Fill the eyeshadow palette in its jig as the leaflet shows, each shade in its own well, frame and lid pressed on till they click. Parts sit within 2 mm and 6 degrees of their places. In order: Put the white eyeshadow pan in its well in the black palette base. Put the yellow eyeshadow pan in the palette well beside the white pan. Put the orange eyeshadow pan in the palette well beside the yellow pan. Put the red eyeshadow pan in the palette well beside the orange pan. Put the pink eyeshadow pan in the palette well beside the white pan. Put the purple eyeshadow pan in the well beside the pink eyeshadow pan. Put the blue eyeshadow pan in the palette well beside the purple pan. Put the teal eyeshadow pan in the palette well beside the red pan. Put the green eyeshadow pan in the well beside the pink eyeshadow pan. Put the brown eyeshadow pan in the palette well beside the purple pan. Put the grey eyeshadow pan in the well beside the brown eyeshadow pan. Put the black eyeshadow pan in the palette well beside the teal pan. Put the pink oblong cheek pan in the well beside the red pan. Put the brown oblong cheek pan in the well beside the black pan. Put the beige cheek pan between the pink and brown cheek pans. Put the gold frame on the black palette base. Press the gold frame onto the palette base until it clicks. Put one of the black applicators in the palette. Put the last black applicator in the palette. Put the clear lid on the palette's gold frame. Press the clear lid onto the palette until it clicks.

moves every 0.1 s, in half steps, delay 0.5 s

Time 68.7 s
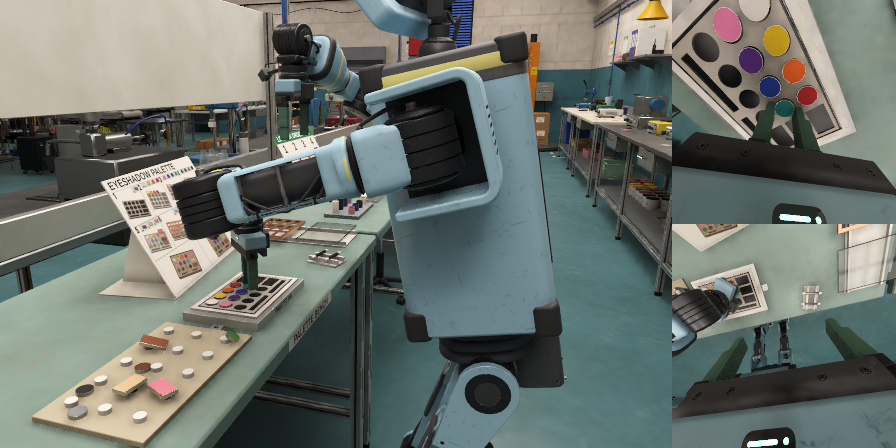C516 R479536557500600500531500595110e522515611 L455615518500600500453500589025e455550442

hold
L501502498498500499505
L501500498
hold
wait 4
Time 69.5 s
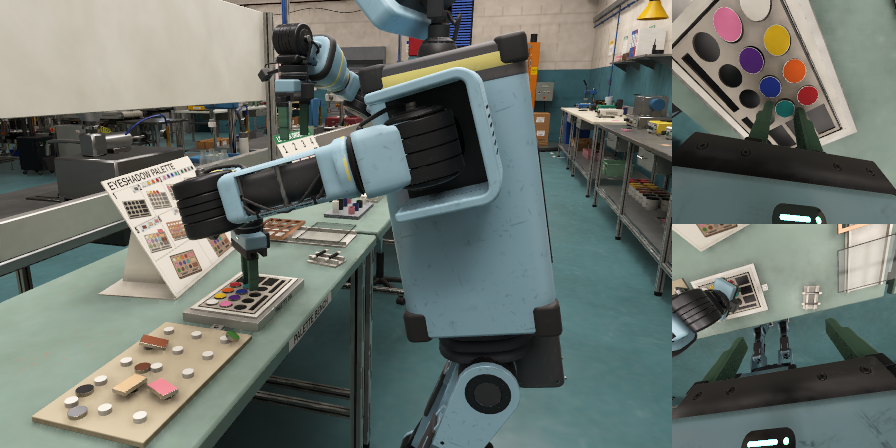C516 R479536557500600500531500595110e522515611 L455615518501600499453501589030e455550443

hold
L500482500
L500462493502502501500
L501448469501504503500
L504448440499508504504
L504462411498514506500e483470417
L505478392496518509500
L507492385496518509500
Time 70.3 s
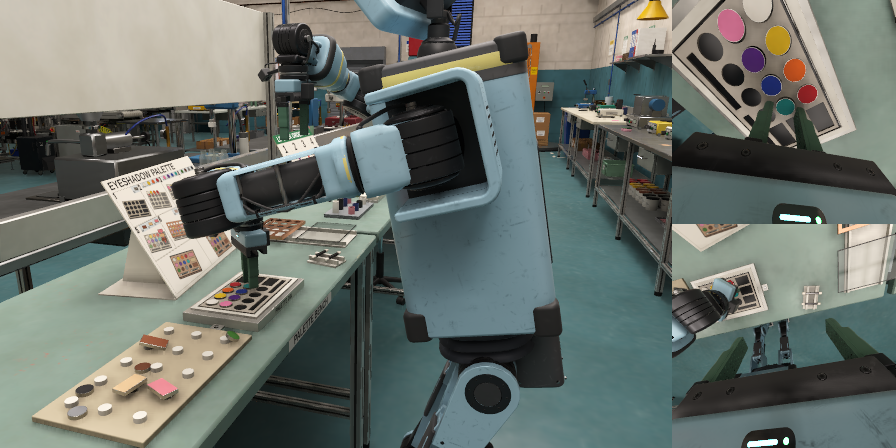C516 R479536557500600500531500595110e522515611 L455610517500600500454500589030e454548441

L508502383496518509500
L508512383496520509500
L505518388496518509500e524490396
L502528400494514508500e527492410
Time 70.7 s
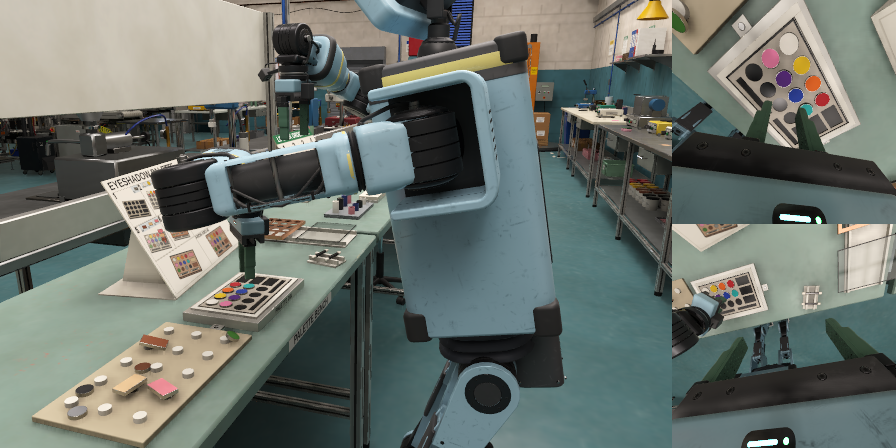C516 R479536557500600500531500595110e522515611 L456603500495600499463499593034e451543425

L498536420496510507500
L499542451496506502500
L496536478
L496522492
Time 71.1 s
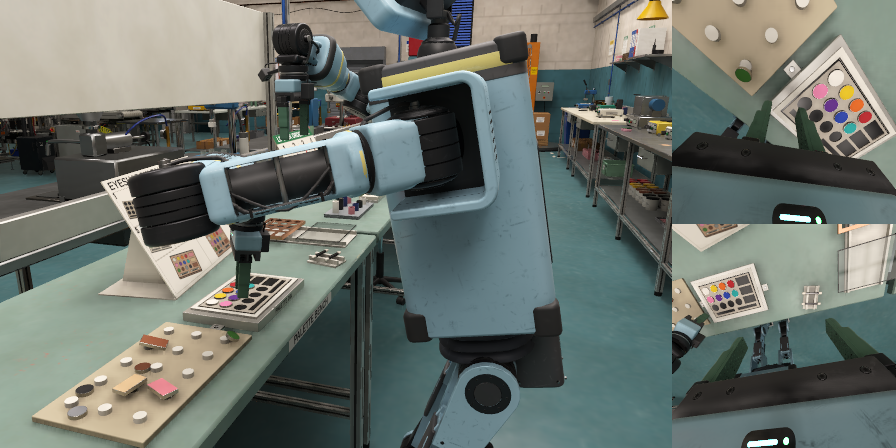C516 R479536557500600500531500595110e522515611 L457605475487599499476498597034e454541401

L499508497500500500500
hold
hold
hold
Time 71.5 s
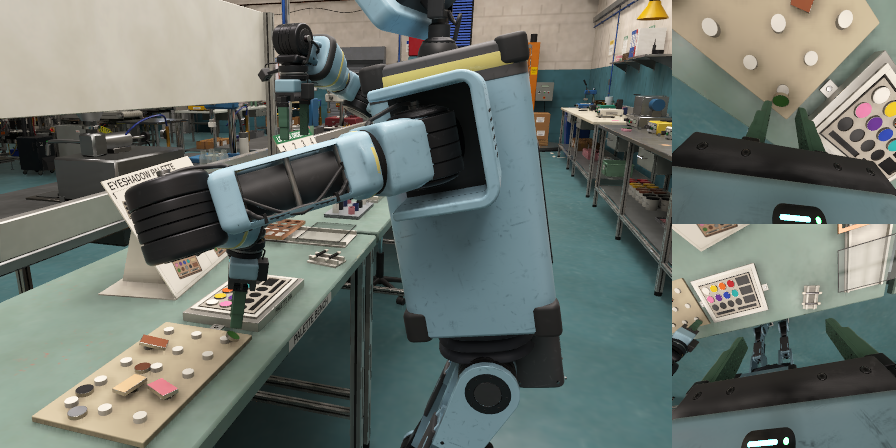C516 R479536557500600500531500595110e523515611 L457613463484599497481500598034e459543390

hold
hold
L496512499502500501500
L494522498502498501500
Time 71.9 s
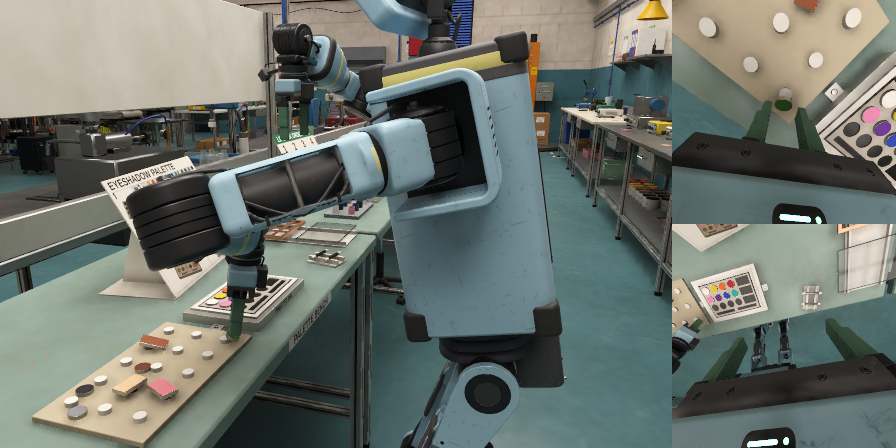C516 R479536557500600500531500595110e523515611 L457614463484599497481500598034e459543390

L497518498
L498504499
hold
L500500500500500500489
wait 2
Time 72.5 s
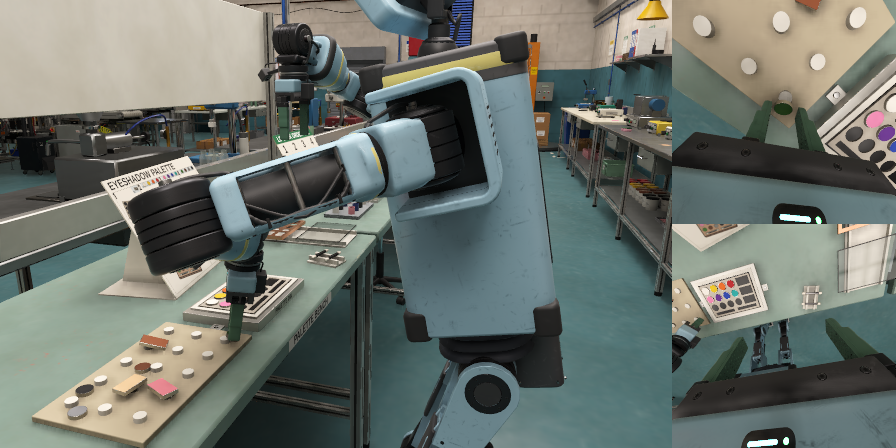C516 R479536557500600500531500595110e522515611 L456617463484599498480499598034e459545390

hold
hold
hold
L503482499
L505462503
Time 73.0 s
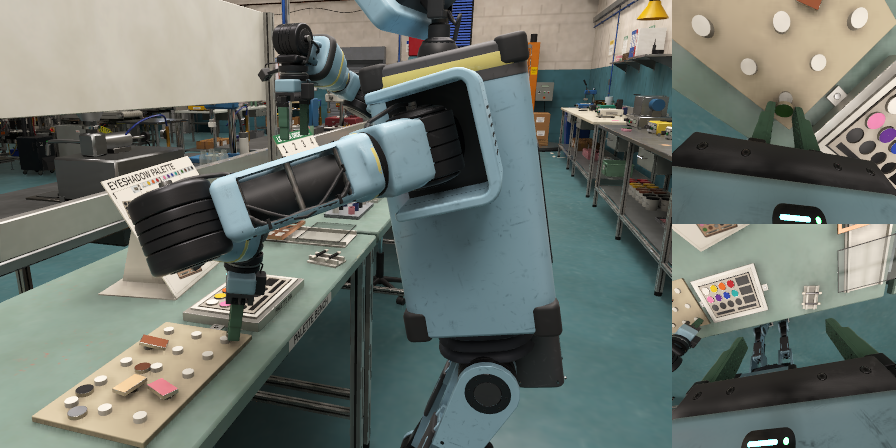C516 R479536557500600500531500595110e522515611 L456617463484599498480499598025e459545390

L504448527501500496500
L501446556502498489500e473476547
L493458587503498485500e466482576
L489476603502498482500e469496593
L488500598501498484500e480510590
L490520580503498488500e489518574
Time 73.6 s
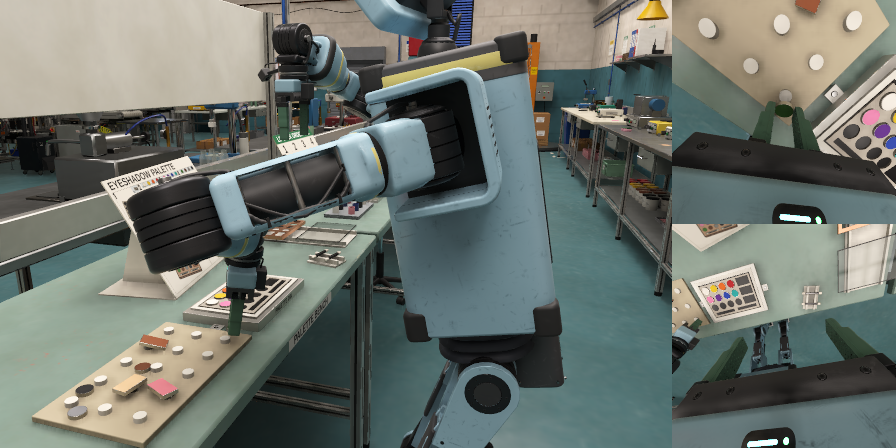C516 R479535557500600500531500595110e522515611 L457611464484599498480499598025e458542391

L493534546503500492500
L496536517
L499522502
hold
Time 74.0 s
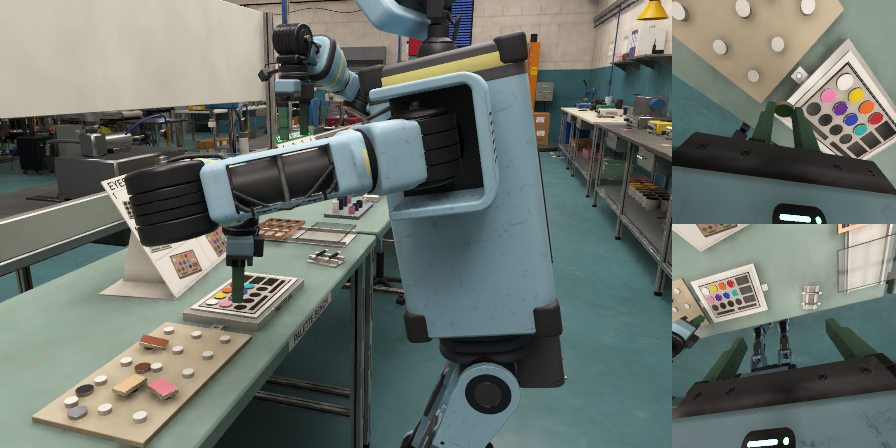C516 R479535557500600500531500595110e523515611 L455604485497600499478500598025e452541409

hold
hold
hold
hold
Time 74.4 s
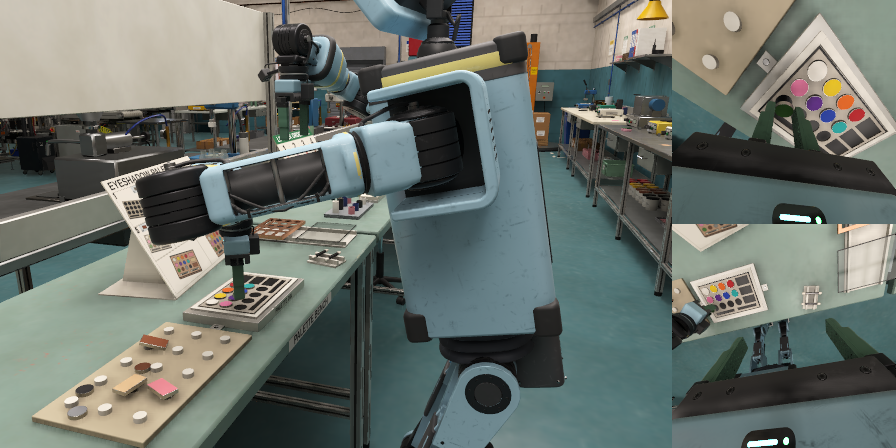C516 R479536557500600500531500595110e522515611 L454610491500600500478500598025e452545415

hold
L500510500
L498518499
L500516500
L500510500500498500500
L502510501
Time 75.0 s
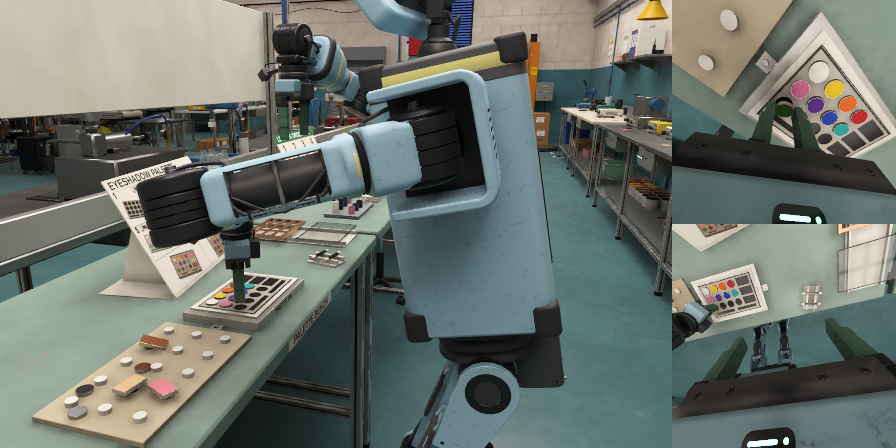C516 R479536557500600500531500595110e522515611 L454611491500600500478500598025e452545415

L502514501
L502510501500500500497
L503506499
hold
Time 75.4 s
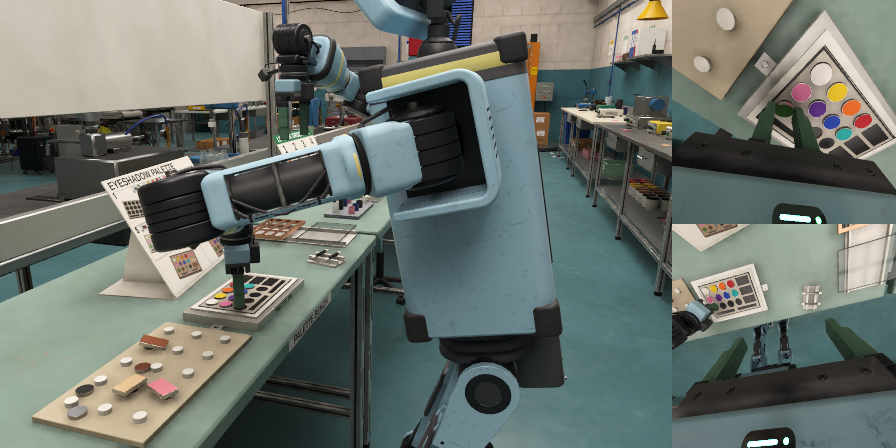C516 R479536557500600500531500595110e522515611 L454614491500600500478500598025e452547415

hold
hold
hold
hold
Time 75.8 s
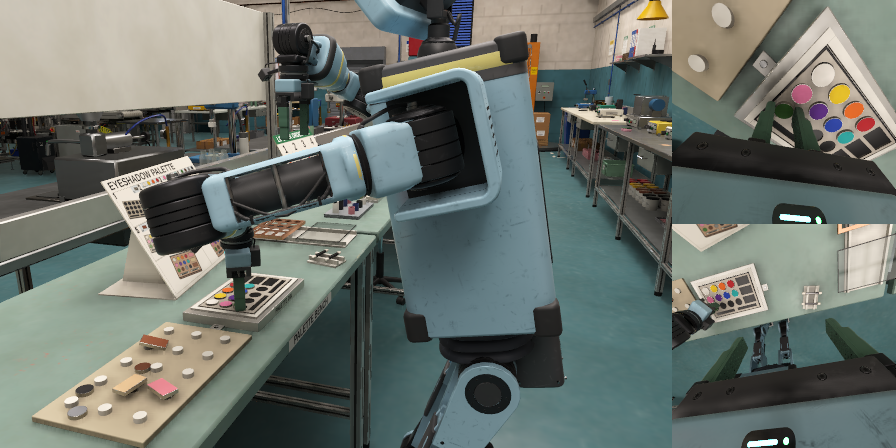C516 R479536557500600500531500595110e522515611 L454615491500600500477500597025e452547415

L503504499
L504504501
L504506501
hold
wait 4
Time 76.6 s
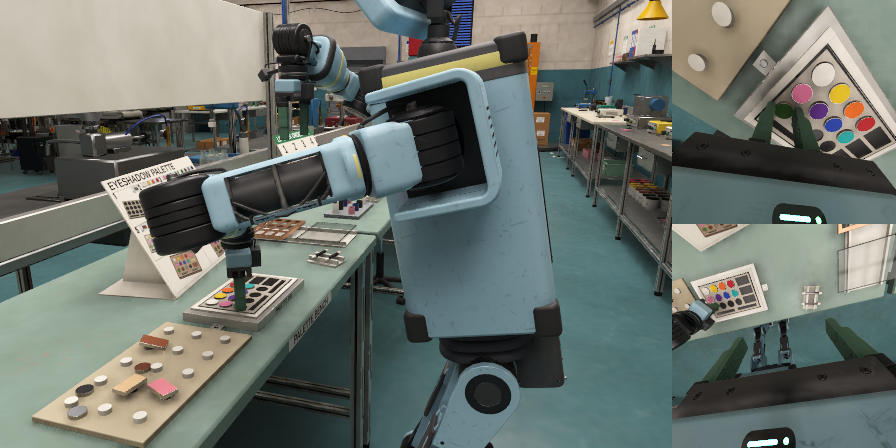C516 R479536557500600500531500595110e522515611 L455615491500600500477500597025e452548416

hold
hold
hold
L503504499500500500506
L503502499
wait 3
L501482496
L495460489
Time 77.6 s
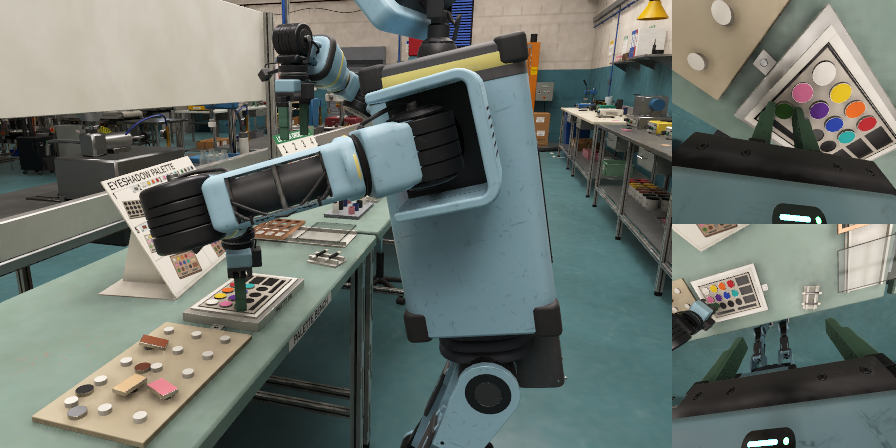C516 R479536557500600500531500595110e522515611 L455615491500600500477500597031e452548416

L479446467
L465448438500502500503e503462437
L451462415e512464417
L442478399e522474409
L439492394e529482409
